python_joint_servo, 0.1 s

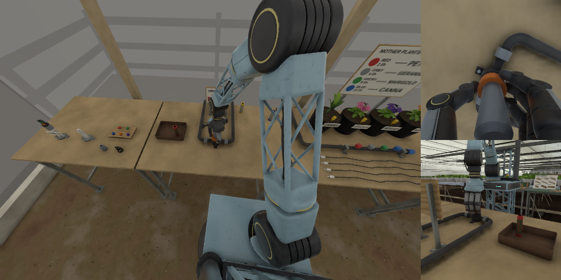R joints -21 31 5 117 -5 32 7, 578 247 74, 0 0 -100, 92 39 0, 51, tips 0 -35 175, 30 25 176, 0 39 178, -30 23 176. Torso joints 495. Camera 12 213 816, 58 8 -81, 13 -99 0
arm.servo_j([-0.370, 0.544, 0.090, 2.046, -0.084, 0.553, 0.117])
arm.gripper.move(0.051)
arm.move_thumb(0.000, -0.035, 0.175)
arm.move_index(0.030, 0.025, 0.176)
arm.move_middle(0.000, 0.039, 0.178)
arm.move_ring(-0.030, 0.023, 0.176)
torso.move(0.495)

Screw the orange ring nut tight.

arm.servo_j([-0.479, 0.543, -0.036, 2.042, 0.038, 0.555, 0.494])
arm.gripper.move(0.036)
arm.move_thumb(0.000, -0.008, 0.167)
arm.move_index(0.030, 0.018, 0.174)
arm.move_middle(0.000, 0.015, 0.173)
arm.move_ring(-0.030, 0.019, 0.175)
